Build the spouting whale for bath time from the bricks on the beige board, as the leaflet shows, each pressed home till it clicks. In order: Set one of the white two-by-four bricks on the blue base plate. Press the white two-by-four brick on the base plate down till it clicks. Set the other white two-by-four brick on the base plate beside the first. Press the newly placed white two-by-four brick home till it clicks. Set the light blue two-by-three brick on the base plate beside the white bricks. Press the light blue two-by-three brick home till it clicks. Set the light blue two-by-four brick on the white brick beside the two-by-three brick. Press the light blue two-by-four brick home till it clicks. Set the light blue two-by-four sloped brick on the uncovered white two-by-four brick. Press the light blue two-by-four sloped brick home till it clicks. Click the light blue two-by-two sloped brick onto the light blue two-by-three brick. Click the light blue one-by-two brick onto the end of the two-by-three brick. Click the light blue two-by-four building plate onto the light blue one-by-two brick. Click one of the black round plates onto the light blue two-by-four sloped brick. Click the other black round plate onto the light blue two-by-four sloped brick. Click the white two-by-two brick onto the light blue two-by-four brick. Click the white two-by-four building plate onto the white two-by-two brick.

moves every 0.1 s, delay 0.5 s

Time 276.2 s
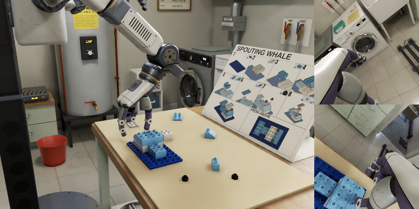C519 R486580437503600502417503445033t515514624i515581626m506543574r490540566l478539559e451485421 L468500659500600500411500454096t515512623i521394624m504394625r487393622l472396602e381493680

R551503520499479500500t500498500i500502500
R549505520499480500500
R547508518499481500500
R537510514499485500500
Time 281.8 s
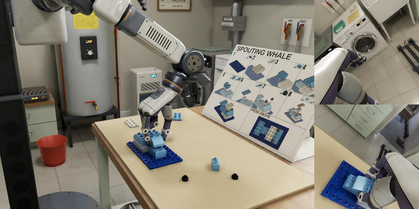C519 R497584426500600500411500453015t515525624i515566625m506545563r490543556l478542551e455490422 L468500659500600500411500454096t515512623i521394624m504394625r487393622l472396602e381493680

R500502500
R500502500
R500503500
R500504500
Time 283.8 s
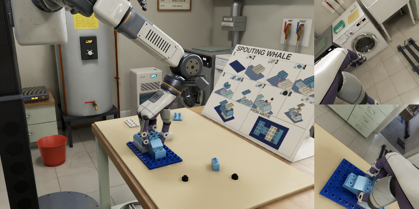C519 R496587426500600500412500453015t515525624i515566625m506545563r490543556l478542551e455491422 L468500659500600500411500454096t515512623i521394624m504394625r487393622l472396602e381493680

Rt500495500i500505500
Rt500495500i500507500m500499505r500500503l501498503
Rt500497500i500505500m500498507r500499504l500499503
Rt500499500i500502500m500499508r500498507l501498505
Rm500500506l500499503
R500499500m500501504r500501503
R501497500500499500500r500500502l500500502
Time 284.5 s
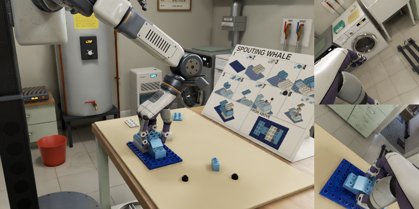C519 R496587426500600500412500453023t515520624i515572625m506544564r490542557l478541552e455491422 L468500659500600500411500454096t515512623i521394624m504394625r487393622l472396602e381493680

R502489499500498500500r500500502
R505481498500496500500m500500501
R516476493500488500500r500499501l501500502
R527477489500480500500
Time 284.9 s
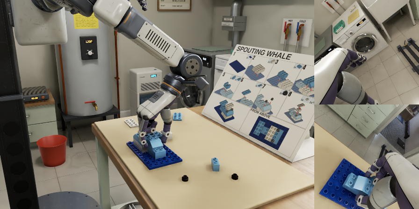C519 R496587426500600500412500453025t515519624i515574625m506543573r490541564l478540556e455491422 L468500659500600500411500454096t515512623i521394624m504394625r487393622l472396602e381493680

R533483486500475500500
R535491485500473500500
R536496484500472500500
R536498484500472500500
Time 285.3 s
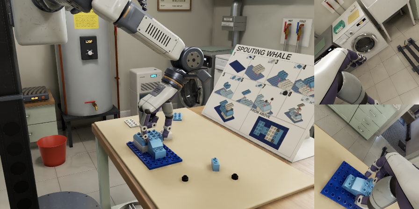C519 R499580425500600500416500445025t515519624i515574625m506543574r490541565l478540558e454488422 L468500659500600500411500454096t515512623i521394624m504394625r487393622l472396602e381493680

R536500485499471499500
R536504485499472499500
R534509485500473499500
R531513487500476499500
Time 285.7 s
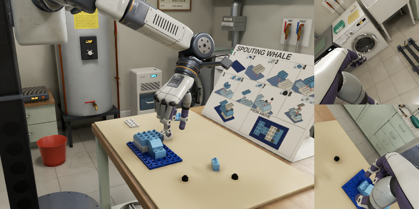C519 R513575419499600501443500418025t515519624i515574625m506543574r490540566l479540559e456491423 L468500659500600500411500454096t515512623i521394624m504394625r487393622l472396602e381493680

R520516491500484499500
R510517496500492499500
R504511498
R501504500
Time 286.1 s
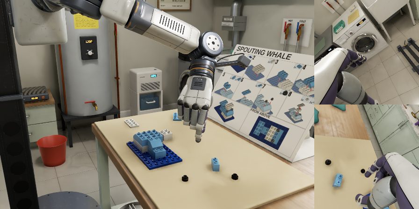C519 R528576412499600501481501402025t515519624i515574625m506543574r490540566l479540559e458495424 L468500659500600500411500454096t515512623i521394624m504394625r487393622l472396602e381493680

hold
hold
R500506499500499500500t500498500i500502500
R500512499
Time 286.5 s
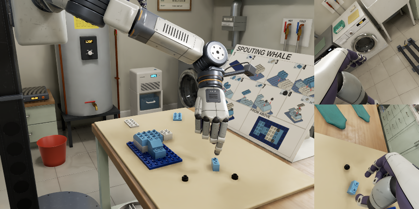C519 R534582409500600501496501400025t515519624i515574625m506543574r490540566l479540559e460498426 L468500659500600500411500454096t515512623i521394624m504394625r487393622l472396602e381493680

R500516499499499500500i500502500e504504504
R500517499
R500516500
R500514500
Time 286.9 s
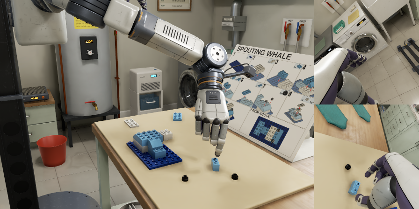C519 R534584409500600501497501400026t515518624i515575625m506543574r490540566l479540559e460499426 L468500659500600500411500454096t515512623i521394624m504394625r487393622l472396602e381493680

R500509500
R500506500
hold
hold
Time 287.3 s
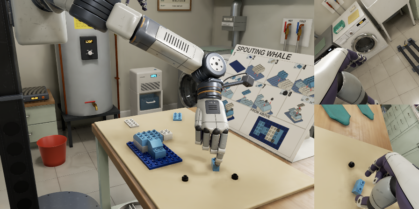C519 R534590409500600500497500400028t515517624i515577625m506543574r490540566l479540559e462502428 L468500659500600500411500454096t515512623i521394624m504394625r487393622l472396602e381493680

hold
Rt500512500i500488500
hold
Rt500512500i500488500
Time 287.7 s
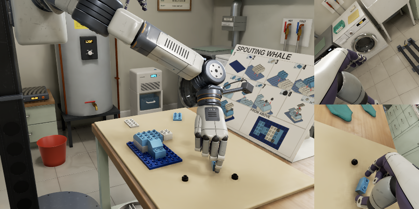C519 R534593409500600500497500400028t515517624i515577625m506543574r490540566l479540559e462503429 L468500659500600500411500454096t515512623i521394624m504394625r487393622l472396602e381493680

Rt501502499i501497499
Rt501509497i502490497m500500498r500501498l500500498
Rt502516495i503484495m500500497r500500497
Rt501518495i502483495m500500497r500500497l501500497
Rt501519495i502482495m500500497r500500497
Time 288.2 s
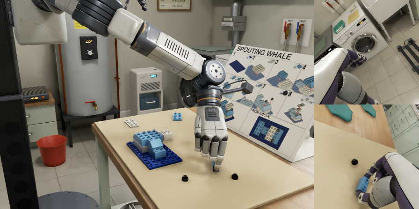C519 R534592409500600500497500400016t515525625i515568626m506543574r490540566l479540559e462503429 L468500659500600500411500454096t515512623i521394624m504394625r487393622l472396602e381493680

Rt501518495m500500497r500500497l501500498
Rt502518495m500500497r500500497l500500498
R498497501500502500500m500500497r500500497l500500498
R494491502500505500500
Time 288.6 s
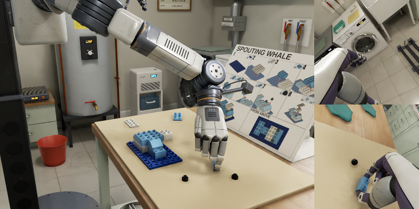C519 R534592409500600500497500400014t515526624i516567625m506544572r490540563l479540557e462503429 L468500659500600500411500454096t515512623i521394624m504394625r487393622l472396602e381493680

R488485503500511499500m500500497r500501497l500501498
R479484506500519500500
R472487509501524500500m500500497l500501498
R470489509501526500500
